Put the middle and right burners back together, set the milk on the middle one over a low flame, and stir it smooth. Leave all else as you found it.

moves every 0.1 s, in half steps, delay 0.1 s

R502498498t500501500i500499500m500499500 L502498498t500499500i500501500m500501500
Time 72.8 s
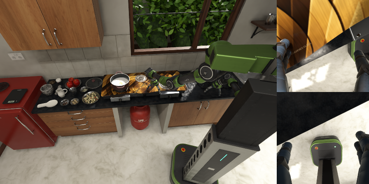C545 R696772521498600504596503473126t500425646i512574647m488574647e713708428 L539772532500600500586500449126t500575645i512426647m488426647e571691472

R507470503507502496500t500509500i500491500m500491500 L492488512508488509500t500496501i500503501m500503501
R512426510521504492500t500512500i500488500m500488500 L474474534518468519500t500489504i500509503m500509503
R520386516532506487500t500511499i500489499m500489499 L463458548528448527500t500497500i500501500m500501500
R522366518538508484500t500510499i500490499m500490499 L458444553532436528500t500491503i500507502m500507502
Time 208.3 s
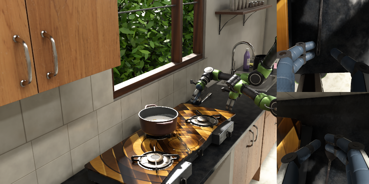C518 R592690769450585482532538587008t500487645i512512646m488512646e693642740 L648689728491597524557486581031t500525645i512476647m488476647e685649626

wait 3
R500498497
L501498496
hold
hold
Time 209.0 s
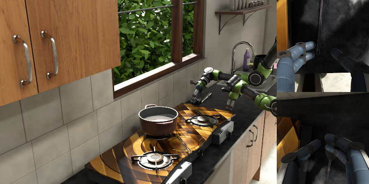C518 R592690768450585482532538587008t500487645i512512646m488512646e693642740 L648690728491597524557486581031t500525645i512476647m488476647e685649626

hold
hold
R498526493 L499520502488500493500t500498500i500502500m500502500
R493554489 L495540506475500486500t500490497i500508498m500508498
R490576487 L493556509465500480500t500498499i500502499m500502499
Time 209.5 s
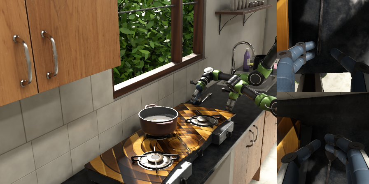C518 R591692768450585482532538587008t500487645i512512646m488512646e692642740 L648691728492597521557487581029t500524645i512477647m488477647e683649628

R489578489501500498500 L491560511462500478500t500489496i500509497m500509497
R492566491 L494558508465502480500t500503502i500498501m500498501
R496550492 L496554505469502484500t500496500i500504500m500504500
R501538493 L499548502t500505503i500496502m500496502
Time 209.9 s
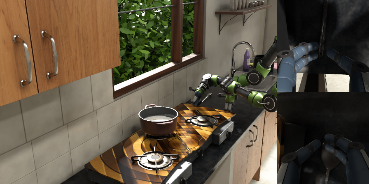C518 R590703767450585482532538587008t500487645i512512646m488512646e690641741 L646700730503600503556496583016t500516643i512483645m488483645e678645638

R502528494 L501544498491500495500
R501516496 L501540498t500504501m500497501
L501538498
Rm500502501 L501528498500500500500
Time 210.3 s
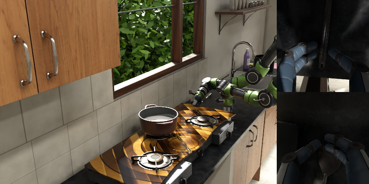C518 R589708766450585482533537587007t500487645i512512646m488511646e688640742 L646708730507600495557500583023t500521645i512480647m488480647e675642643

hold
hold
Rm500504502
R501502498
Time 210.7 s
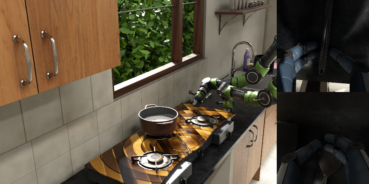C518 R589709766450585482533537587007t500487645i512512646m488510646e688640742 L646711730507600494556501583024t500521645i512480646m488480647e674642644

Rm500505502
hold
L500502497t500501501
Rm500506503 L500496497
Rm500507503 L500490497
L501484498i500499501
Rm500508503 L501482498
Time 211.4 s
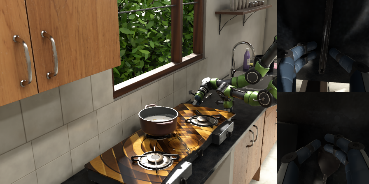C518 R589709766451585482533537587007t500487645i512512646m488509646e688640742 L646710730507600495556500583025t500522646i512479647m488480647e674642644

Rm500509503
Li500501500
Rm500510503 Lt500499499
Rm500510504 Lt500493499i500506499m500505500
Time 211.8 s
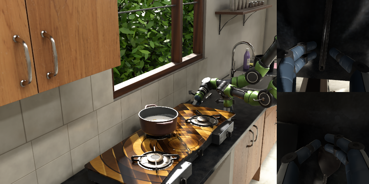C518 R589709766450585482533537587007t500487645i512512646m488510646e688640742 L646708730507600495556500583026t500522646i512479647m488480647e675642643

Lt500494500
Rm500510504 Lt500495500i500506500m500505500
Rm500511504 Lt500495500i500505500m500505500
Lt500495500i500505500m500505500
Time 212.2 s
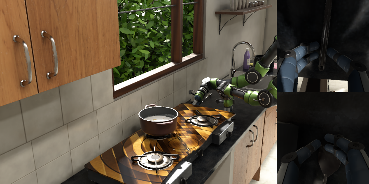C518 R589709766450585482533537587007t500487645i512512646m488510646e688640742 L646708730507600495557500583013t500515646i512486647m488485647e675642644

Lt500497500i500505500m500505500
Rm500512504 Lt500496498i500503499m500503499
Lt500487494i500509496m500509496
Lt500480490i500515493m500515493
Rm500513504 Lt500478489i500517492m500517492
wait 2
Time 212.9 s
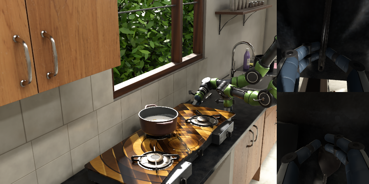C518 R589708766450585482533537587007t500487645i512512646m488510646e688640742 L646708730507600495557500582008t500512645i512488646m488488646e675642644

R502478497m500514504
R508454499t500495500i500504500m500518504 L501496498
R530438501507500501500t500487500i500513500m500526501 L500488500498500496500
R558434504516502499500t500480500i500520500m500519498 L497476500495500494500
R591442507524504498500m500507497 L493452502489500484500
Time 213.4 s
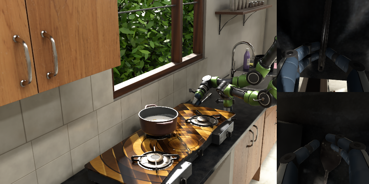C518 R590703767450585483533537587023t500482646i512516646m488528650e691642740 L646708730508600494557500582008t500512645i512488646m488488646e674642644

R614446510530504498500m500499498 L489428507484500478500
R627452513534504496500 L484404511479500471500
R631454514535504497500 L480390512479500471500
R631454514536506495500 L476392512485502481500
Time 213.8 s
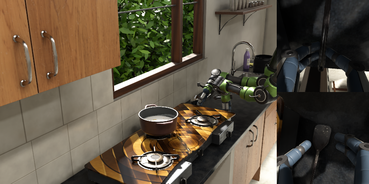C518 R609694769451587499535521591050t500466646i512532646m488534647e709650727 L645696731520597486557500582007t500512645i512488646m488488646e667636652

R633454515536506495500m500499500 L474402508492508497500
R634454513536506495500 L461426505501516516500
R634454513535504497500 L446446504507524531500
R634456513535504497500 L435462505508530539500t500490495i500509496m500509496
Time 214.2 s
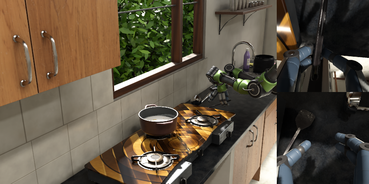C518 R627688772453587516538504593050t500466645i512533646m488533647e720651718 L640683733523595481559502580000t500501640i512496643m488496643e664632656

R633456515536504495500 L429468506510532543500
R633456515535506494500 L427468509508534545500t500508506i500496504m500496504
R624458513535506494500 L425464508508534545500t500506506i500498504m500498504
R591470507 L425458508506536545500t500504504i500500502m500500502
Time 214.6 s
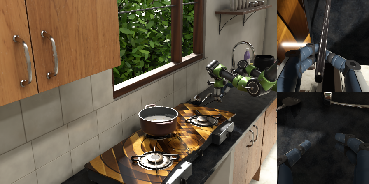C518 R651680776455582535540483590050t500466645i512533646m488533647e733650701 L627677734495599484572515568000t500504643i512494645m488494645e663630658

R552482505515502497500 L427454506503536545500t500499500i500502499m500502499
R522494502 L427450506503536545500t500488494i500510496m500510496
L424446507500536546500t500481490i500515493m500515493
L425440505498534544500t500486493i500511495m500511495
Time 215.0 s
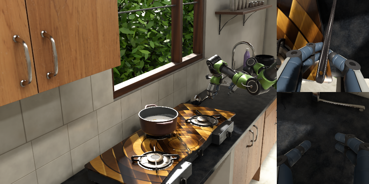C518 R660677777456579543541475588050t500466645i512533646m488533647e735649697 L614669735468594490578532554000t500503644i512496645m488497645e663629660

L425434502496534545500t500494497i500505498m500505498
L426428501494534546500
L426424498493534545500
L427422493488534544500t500491496i500507497m500507497
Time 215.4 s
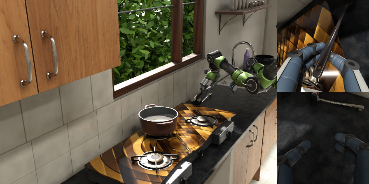C518 R660677777456579543541475588050t500466645i512533646m488533647e735649697 L603660736447585496577550540000t500503644i512497646m488497645e662628661

L431424491488532541500t500489494i500509496m500509496
L452446493489522530500t500487493i500511495m500511495
Lt500485492i500513494m500512494
L492488497t500485491i500513493m500513493
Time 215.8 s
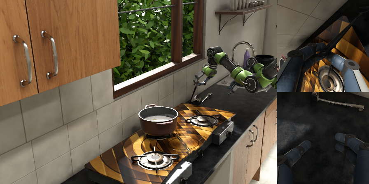C518 R660677777456579543541475588050t500466645i512533646m488533647e735649697 L591648736429570503569569522000t500502643i512498645m488498645e661627662

Lt500490495i500508496m500508496
Lt500495498i500505498m500505498
Rt500502500i500499500m500498500 Lt500494498
R480492487505490509500t500510500i500490500m500490500 Lt500491496i500507497m500507497
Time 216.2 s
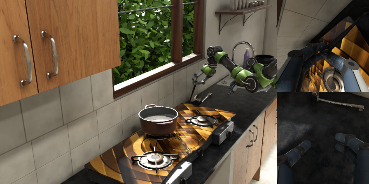C518 R660677777456579543541475588049t500466646i512533646m488533647e735649697 L590647736428569503568571521000t500503644i512497646m488497646e661627662

R452486470510476523500t500505499i500497499m500496499 Lt500490495i500508496m500508496
R428480456514462534500t500501500i500499500m500499500 Li500509496m500509496
R414476451516456541500t500504500i500496500m500495500 Lt500489494i500510495m500510495
R410474450518452542500i500496500m500496500 Lt500487492i500511494m500511494
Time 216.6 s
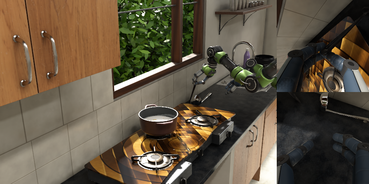C518 R652675773442571540532475591040t500471645i512529646m488528646e736649696 L590647736428569503568570521000t500502644i512497646m488497646e661627662

R408474449518452542500i500496500m500495500 Lt500487493i500511495m500511495
R408474449518452542500t500503500 Lt500490495i500509496m500509496
R408474449517452544500t500512496i500491498m500490497
R407474447517452544500t500501500i500498500m500499500 Lt500495498i500505498m500504498
